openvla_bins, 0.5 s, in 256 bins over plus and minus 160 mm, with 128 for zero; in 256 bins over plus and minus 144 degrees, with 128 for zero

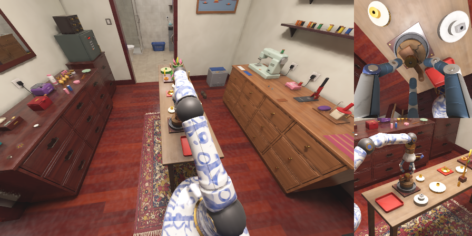R 15 -66 828, 0 71 70, 59 57 -57, 53, tips 0 -34 147, 30 17 147, -30 17 147. Base. Head -1 46. Camera 1508, 0 -71 -70

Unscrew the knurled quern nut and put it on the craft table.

125 147 148 128 128 128 66 128 133 127 123 125 127 133 125 127 128 128 128 128 128
